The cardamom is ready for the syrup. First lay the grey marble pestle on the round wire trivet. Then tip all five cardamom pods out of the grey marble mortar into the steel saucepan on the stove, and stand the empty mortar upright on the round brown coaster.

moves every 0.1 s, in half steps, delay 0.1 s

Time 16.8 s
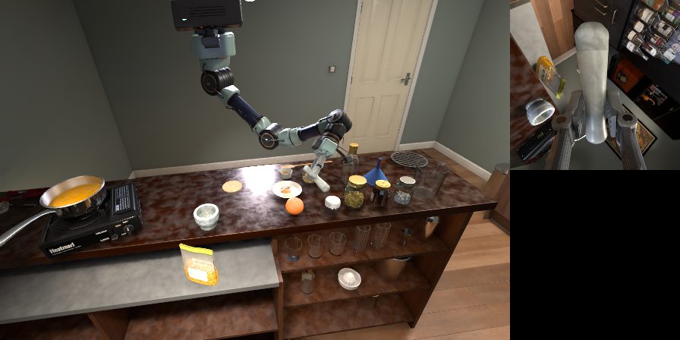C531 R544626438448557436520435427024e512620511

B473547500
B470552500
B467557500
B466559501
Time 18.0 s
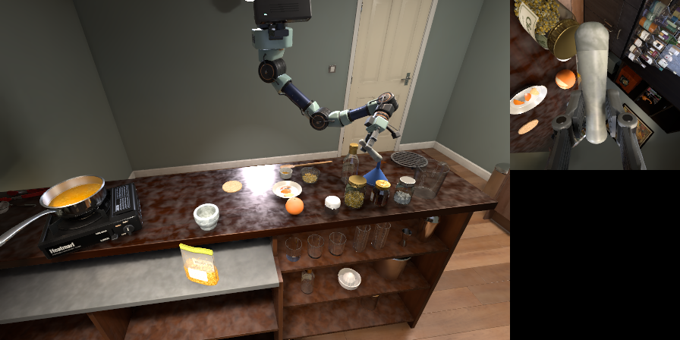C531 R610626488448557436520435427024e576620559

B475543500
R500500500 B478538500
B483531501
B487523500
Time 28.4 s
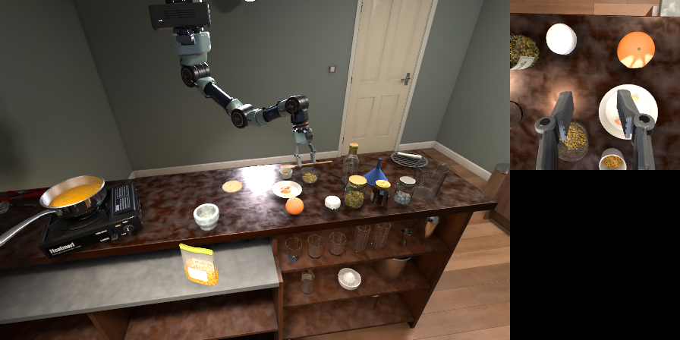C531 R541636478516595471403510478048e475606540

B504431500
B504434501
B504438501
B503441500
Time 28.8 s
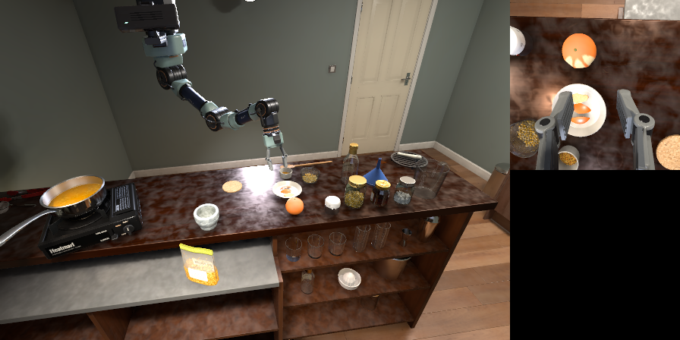C531 R512636473516595471403510478048e446606535

B503444500
B503448500
B503454500
B503458500
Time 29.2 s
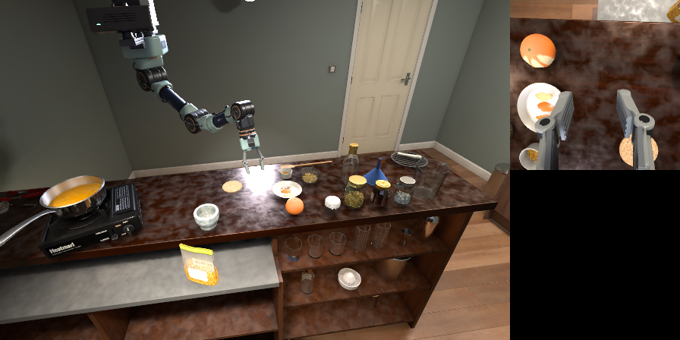C531 R489636468516595472403510478048e424606530

B502464500
B502470500
B501476500
B501481500
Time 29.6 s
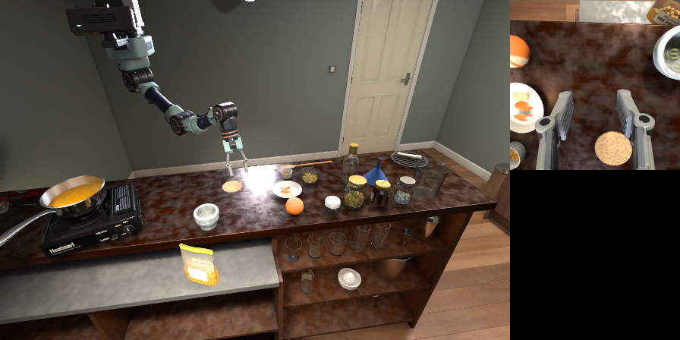C531 R474636466516595472403510478048e408606527

B501487500
B500493500
hold
hold
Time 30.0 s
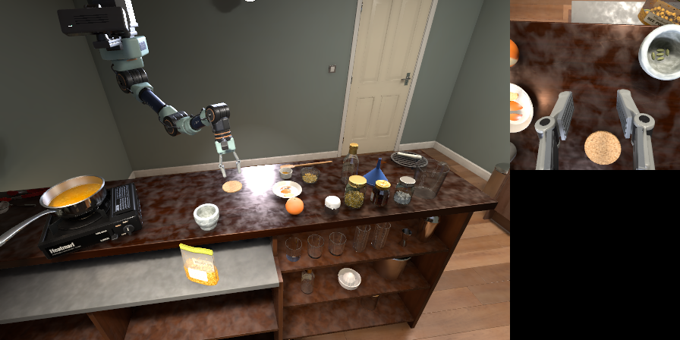C531 R468636464516595471403510478048e402606526

hold
hold
R487508492504506499500
R469516484508514501500
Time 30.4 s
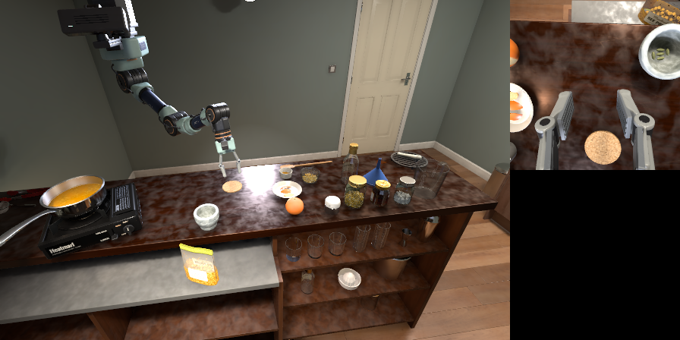C531 R468636465516595471403510478048e402606526

R454524477512520500500
R447530474514524500500
R437536469516528500500
R432538468518532499500
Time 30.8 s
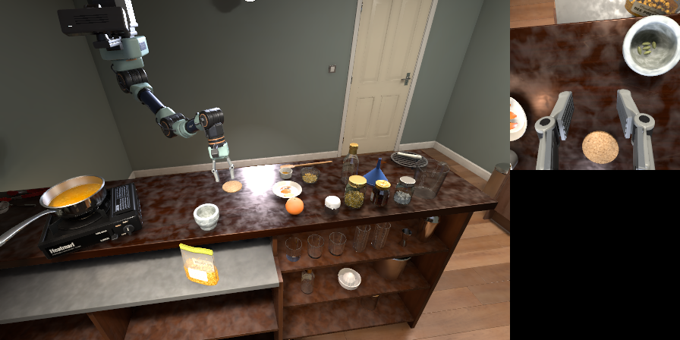C531 R461640461513596476401511489048e399607523

R430536468518532499500
R435534470516530500500
R441530473514528500500
R446528476512526500500
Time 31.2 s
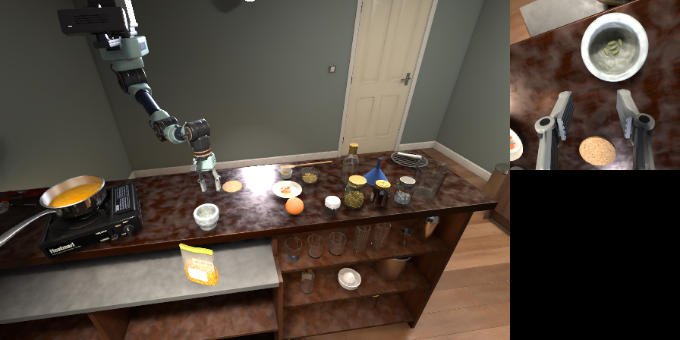C531 R447647455510598486402512513048e391609518

R450524479512522498500
R455524483510518498500
R461520484508516499500
R470514488506514499500
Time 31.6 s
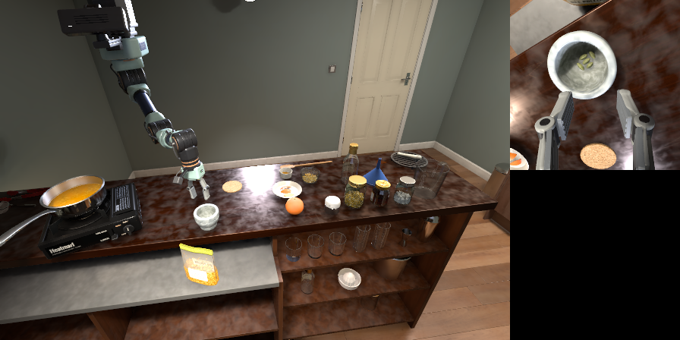C531 R436653450509599493405511531048e386610514

R482508491504510501500
R493504497
R502500500500500500500
hold
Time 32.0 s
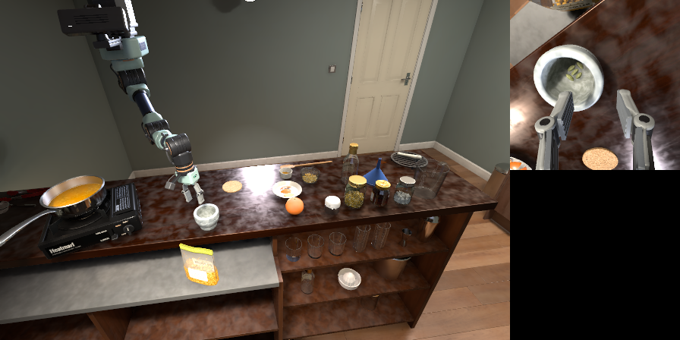C531 R431656447508600496409509539048e384610512

R500502500
R500514500
R500530500
R500542500
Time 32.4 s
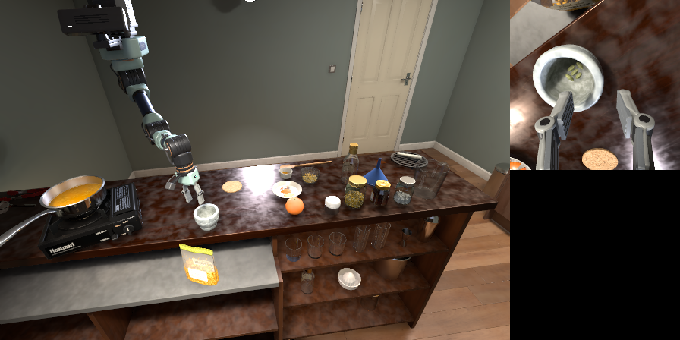C531 R431657448509600496408509539048e384610512

R500548500
R500544500
R500538500
R500528500
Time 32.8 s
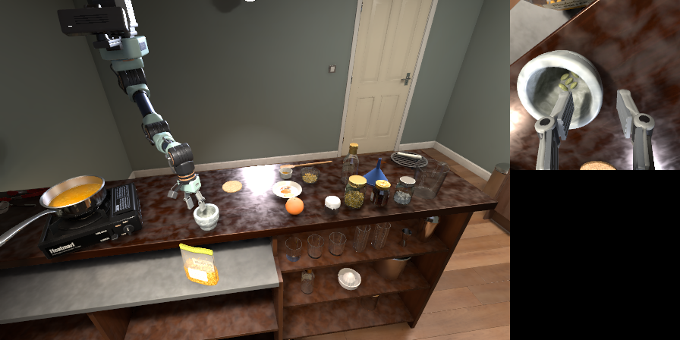C531 R431666448508600497408509539048e383611513

R500520500
R500512500
hold
hold
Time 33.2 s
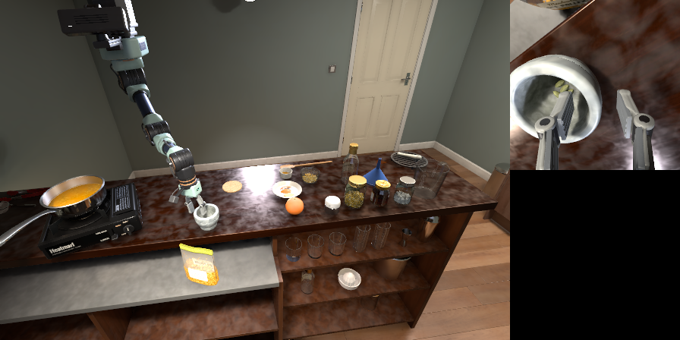C531 R431670448508600497408509539048e383611513

R500498500500500500460
R500500500500500500460
R500500500500500500460
R500500500500500500462
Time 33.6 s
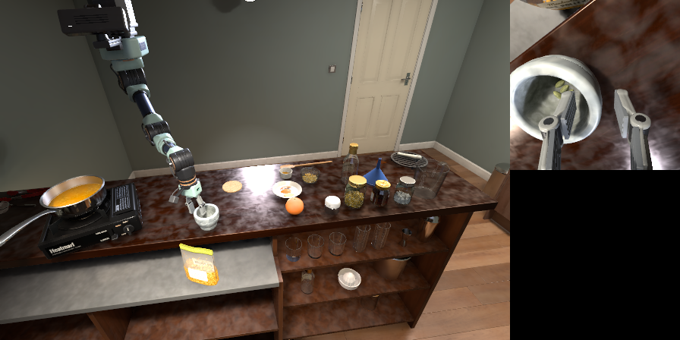C531 R431671448509600496408509539038e383611513

hold
hold
hold
hold
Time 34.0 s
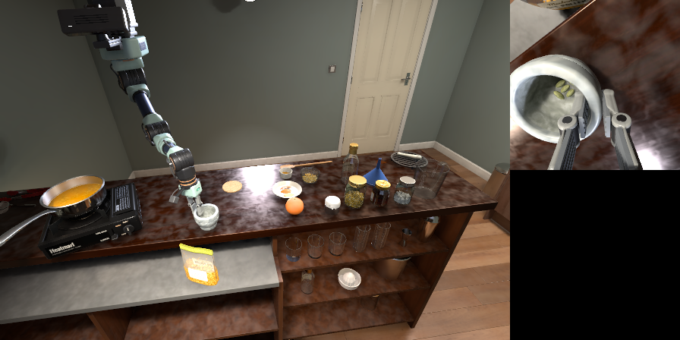C531 R431671448508600496408509539015e383611513

R500492500
R500482500
R502470500
R503460495
R502456498
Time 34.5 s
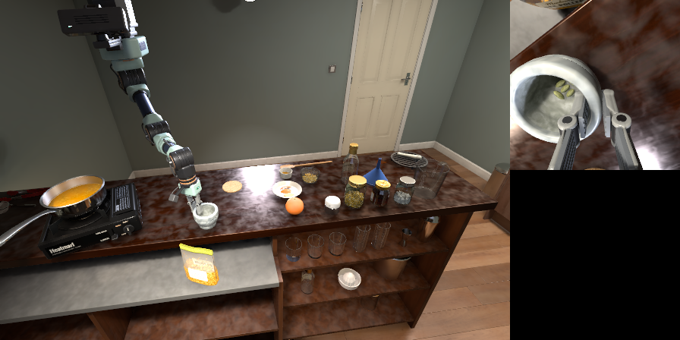C531 R431668448507600497408508539015e384611513

R502460498
R504474497
R502488498
hold
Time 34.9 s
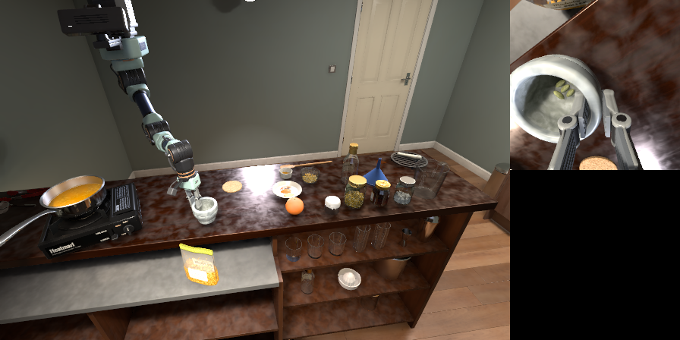C531 R431662448508600497408508539015e384611513

hold
hold
R502494498497500496500
R497492496498498498500
R485486492496496501500
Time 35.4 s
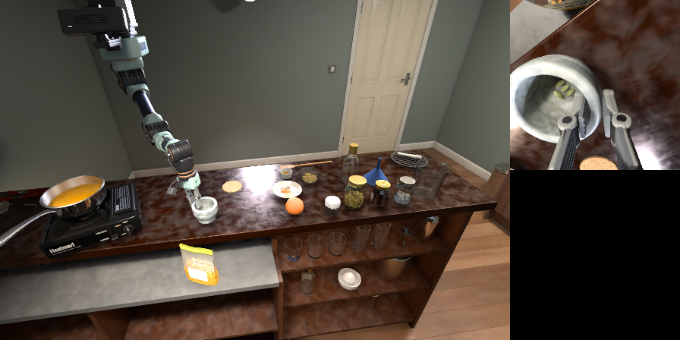C531 R431662448508600496408509539015e384611513

R470478486495494507500
R455470483492492511500
R442460477489488518500
R427452471485486522500
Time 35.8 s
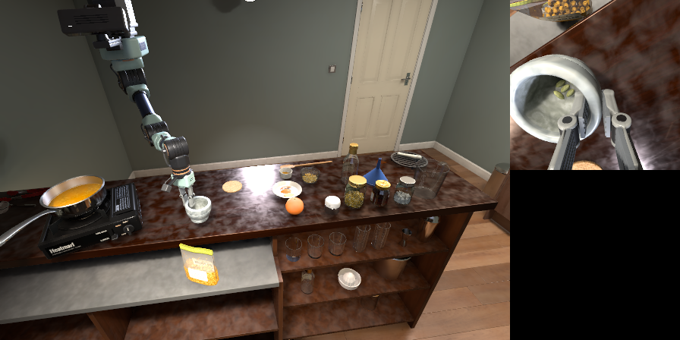C531 R423657445501600493406503534015e382612513

R416444466484486525500
R408438466484486527500
R406436466484486529500
R406436468482486529500
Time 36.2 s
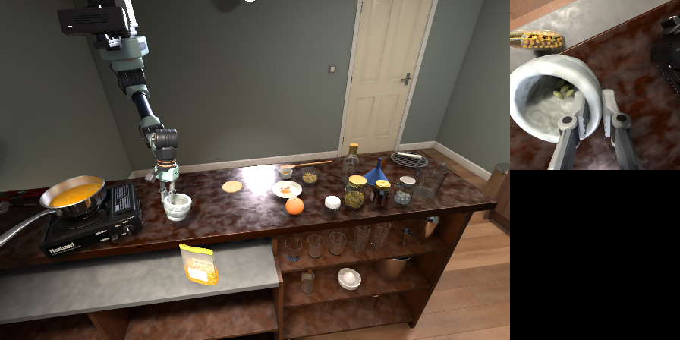C531 R408648440485597483404490525015e379614512

R407436472484486529500
R405434476486488528500
R404432478486488530500
R403436485488490530500
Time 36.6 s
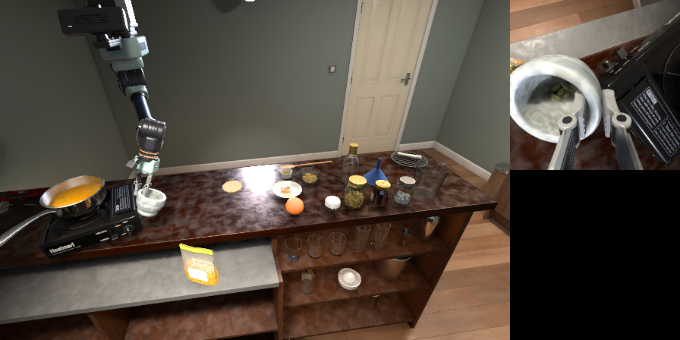C531 R386634434466589469406470517015e375616512

R397436489493490531500
R398438493495492531500
R394442498497494531500
R395446502501494530500
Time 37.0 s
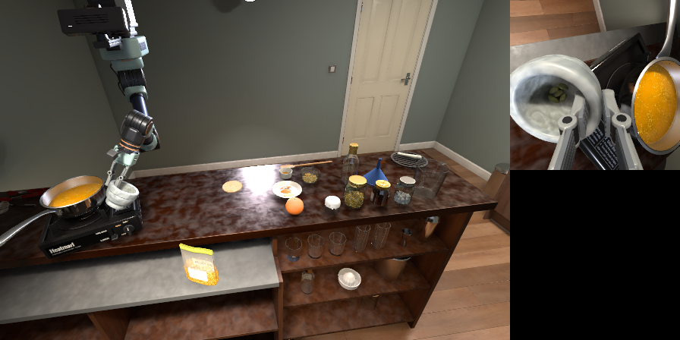C531 R367623432451579463413452512015e370619512

R392450506503494530500
R392456510505496530500
R389464517507498531500
R390468519509498531500
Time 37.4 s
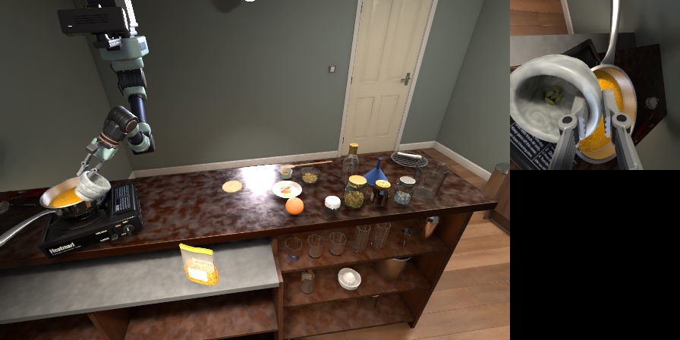C531 R342613434436567463426433506015e363622512

R388474523513498530500
R389480525515498530500
R387488527517498532500
R385494530517500532500
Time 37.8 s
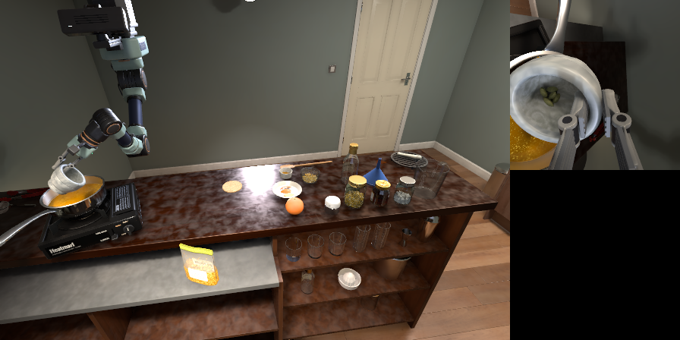C531 R322609438425557468440420499015e354626513

R405498529513500534500
R439500525508500537500
R482502517500500538500
R508502511494502537500
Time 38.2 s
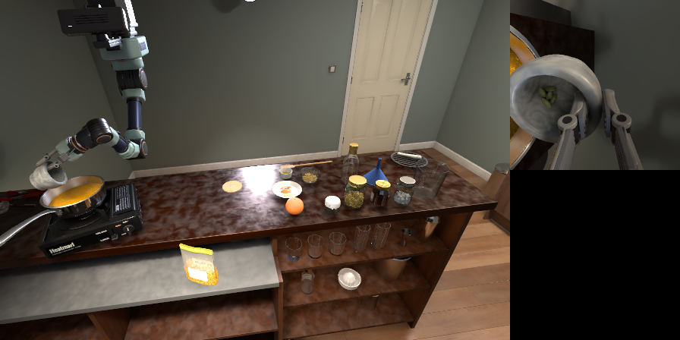C531 R303609445412538472464407490015e347633520

R524502509490500538500
R528502508488500538500
R527500506488500538500
R527498506488500538500
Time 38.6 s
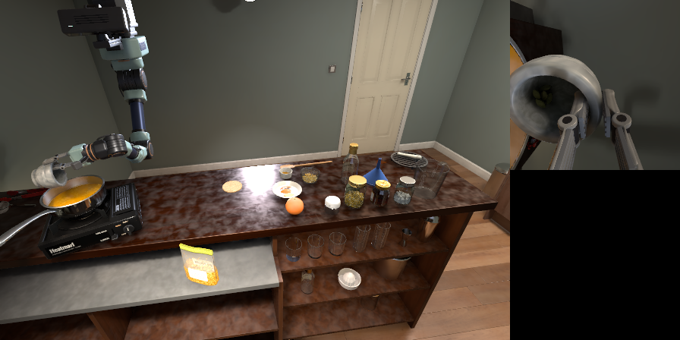C531 R307610447405511471490401498015e350640529

R528498508488500540500
R526500508488500540500
R525500506490500538500
R523498507489500536500
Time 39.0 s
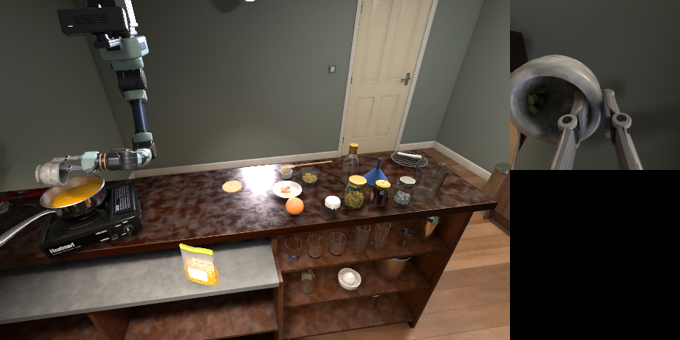C531 R313611448406482471517402506015e351643535

R521496507489500534500
R519494505491500532500
R517490504492500529500
R515488504492500526500
